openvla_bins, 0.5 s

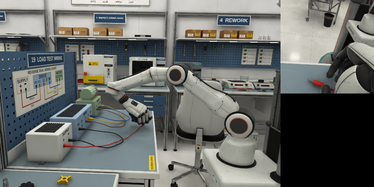R 9 190 1362, 14 85 51, 92 8 -39, 8, tips 24 46 154, 25 88 157, 9 62 105, -14 57 94, -31 56 85. Base. Camera 467, 2 -98 -19

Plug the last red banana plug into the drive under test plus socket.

132 146 141 128 125 126 15 128 128 128 128 128 128 128 128 128 128 128 128 128 128 128 128 128 128
